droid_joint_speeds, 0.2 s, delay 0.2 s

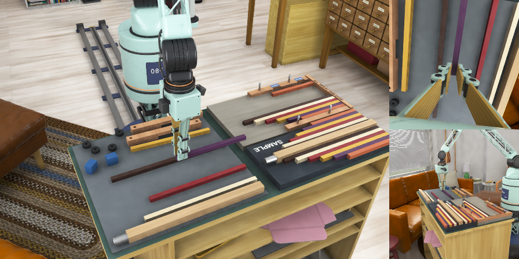R joints 10 43 101 -1 35 -104, 814 -140 88, 1 -1 -100, 100 8 1, 14. Torso joints 100. Camera 1735 -456 927, -74 29 -61, 37 93 0

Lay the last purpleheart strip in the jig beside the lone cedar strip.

[-0.27, -0.13, 0.33, 0.02, -0.20, 0.26, 0.96, 0.000]
